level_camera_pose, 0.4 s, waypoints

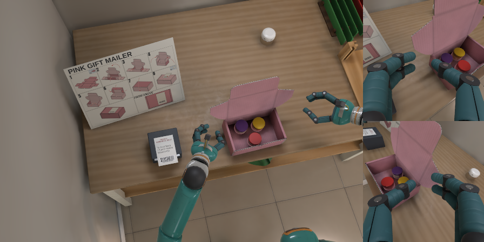R 458 1111 463, -75 49 44, 39 -22 90, 26, tips 0 -22 145, 12 21 146, -12 22 146. L 106 1146 373, 29 52 80, 94 1 -35, 26, tips 0 22 145, 12 -21 146, -12 -22 146. Base. Camera 2146, 0 94 34, 100 0 0
R615778366425549544539478590026t500500500i500500500m500500500 L527786343529552580594501465026t500500500i500500500m500500500 B500500500

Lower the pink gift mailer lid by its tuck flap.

R600769389417556501504504600028t500499500i500501500 L527786343529552580594501465028t500501500i500499500
